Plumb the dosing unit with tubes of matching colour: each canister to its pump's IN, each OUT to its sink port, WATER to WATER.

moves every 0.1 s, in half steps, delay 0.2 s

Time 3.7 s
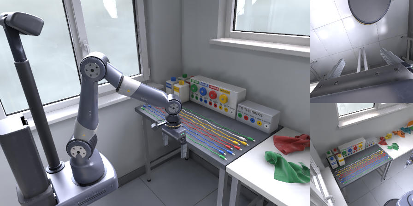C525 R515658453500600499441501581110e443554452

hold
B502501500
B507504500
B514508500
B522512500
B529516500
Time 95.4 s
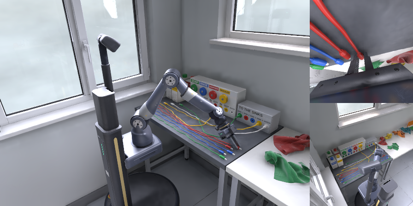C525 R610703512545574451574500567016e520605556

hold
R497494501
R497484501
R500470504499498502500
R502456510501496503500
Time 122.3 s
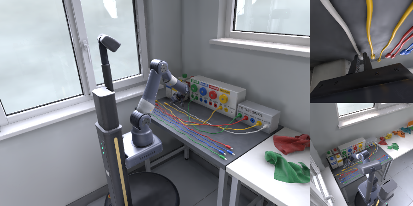C525 R527701671462574555417500444014e502599598

R558468452500528500500
R576478436500538500500
R586482428500542500500
R593484424500544500500
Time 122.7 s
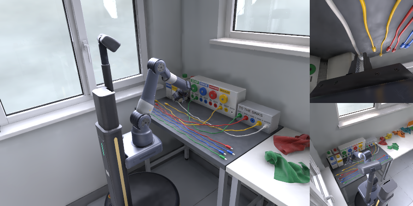C525 R534693664470574560411500455014e498595591

R590486425500544500500
R590486425500546500500
R591484423498546499500
R591484423498544499500
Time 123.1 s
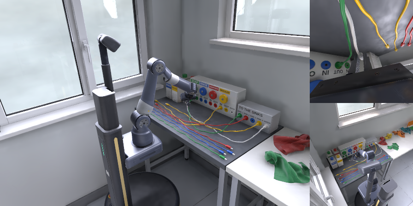C525 R553689649490574567401500486014e498593582

R591484423500544500500
R591486423500544500500
R590486420498544499500
R587486421498544499500
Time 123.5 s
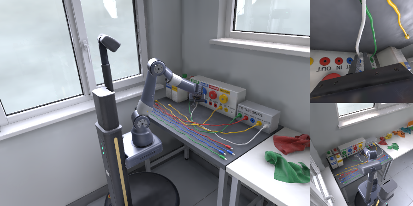C525 R573686632513574566402499520014e499593576

R590486420500546500500
R587486421500544500500
R587484421498544499500
R584486422498542499500
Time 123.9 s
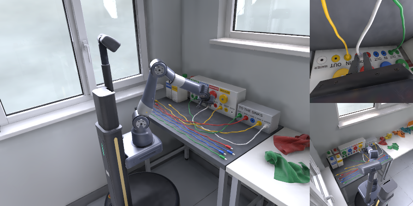C525 R593683615534574558414499552014e502594572

R577486428500540500500
R556490445500530500500
R532494469499518497500
R517496483
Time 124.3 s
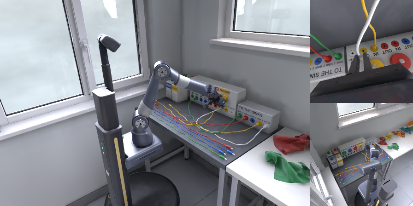C525 R612680598550575544435499576014e507596570

R509496491500504500500
hold
hold
hold
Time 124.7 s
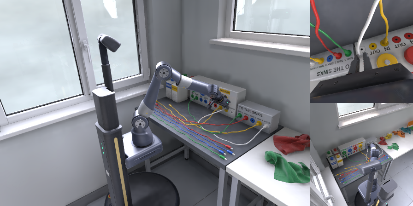C525 R617679593555574539442500581014e509597569

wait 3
R502508501
R506520505
R511534510
R516546512501502498500
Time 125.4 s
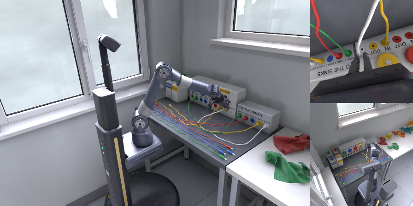C525 R617680593555574539442500581014e510597569

R518548513
R516542514
R515524511
R514510509
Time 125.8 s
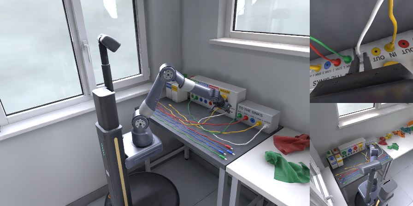C525 R620689595555574539443500582014e516601570

R514502509
R511500510501502498500
R506498507
R505498503
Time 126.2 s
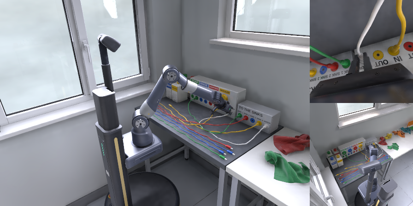C525 R624693598555574539443500582014e520603571

R505498503
hold
hold
hold
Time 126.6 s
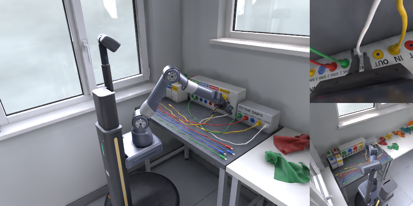C525 R625693599556574538443500582014e521604572

R507498503501500498500
R510498507
R514498509502500496500
R515498511
R518496513503500497500
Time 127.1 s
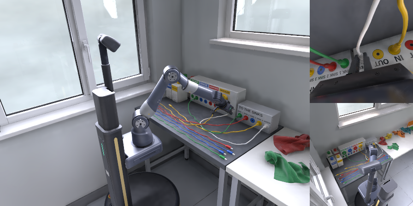C525 R625693599556574539443500582014e521604572

R524496515504500495500
R526496516
R523496517
R523496517503502493500
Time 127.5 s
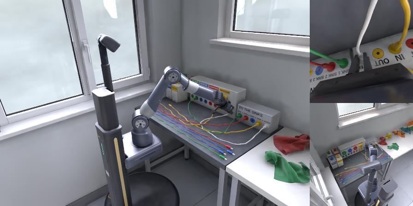C525 R627693600556573540443499582014e522605572

hold
hold
R514496509503502495500
R504498502501500498500
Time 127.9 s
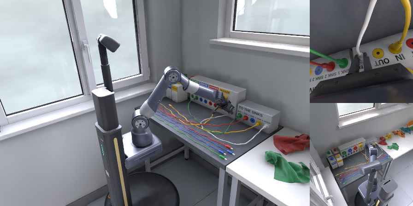C525 R627693600555574539443499582014e523605572

R497498497500500500500
R492498494499500502500
hold
hold
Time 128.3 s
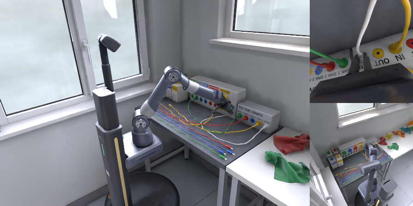C525 R627693600555574539443500582014e522605572

R498498499500500500500 B500500500
hold
hold
hold
R496498498500500500514
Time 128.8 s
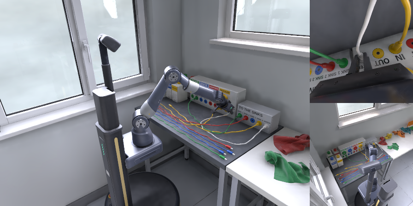C525 R627693600555574539443500582014e522605573

R495498496
R492498494
R494498495
hold
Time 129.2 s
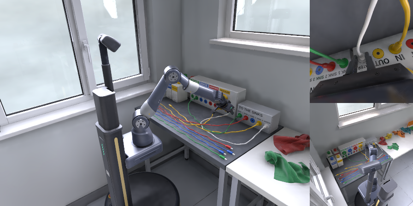C525 R626693600555574539443500582028e522605572

hold
R498498499
R493490497
R486480491
R471470491500498500500
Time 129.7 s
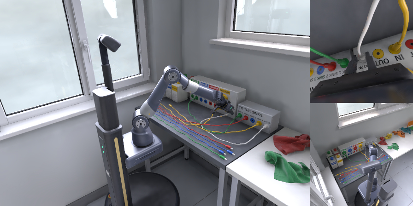C525 R626692599555574539443500582028e521604572

R455460492500492500500
R432466513500480500500
R411482540500468500500
R394498563500458500500
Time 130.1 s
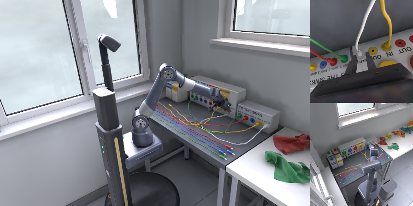C525 R618686598553574541439500579028e515600571

R384504574500452500500
R386508575500450500500
R383508576500448500500
R381508577500448500500
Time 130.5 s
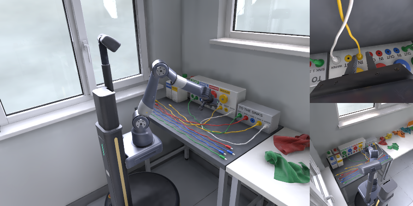C525 R595685612538574555418500557028e504594572

R381508575500450500500
R381508575500450500500
R382508573500448500500
R380510572500448500500
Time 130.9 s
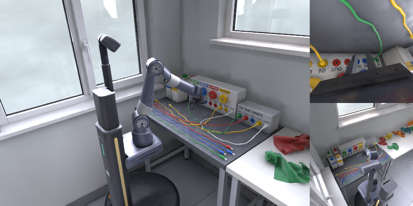C525 R570687628515574565402500522028e496591575

R381510571499450502500
R384508570499450502500
R389506563500452500500
R413506550502462501500
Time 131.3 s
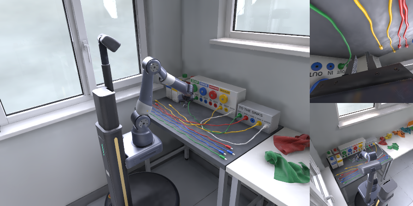C525 R544689644490575566401500485028e491590578

R446504530502476501500
R473502516499486502500
R486500507
R494500504500498500500
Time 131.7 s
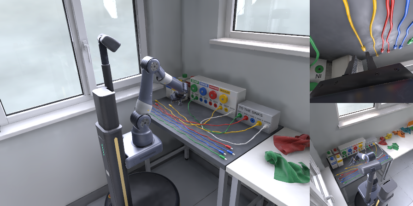C525 R528690653474574562408500461028e490590582

hold
hold
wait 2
R495506506
R491514515
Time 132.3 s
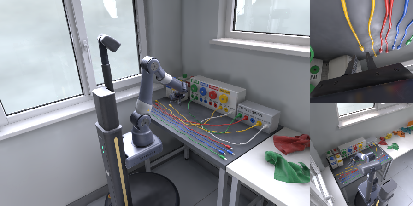C525 R527690654473575561409500459028e490591583

R484526530
R480536539500498500500
R480536535
R486530525
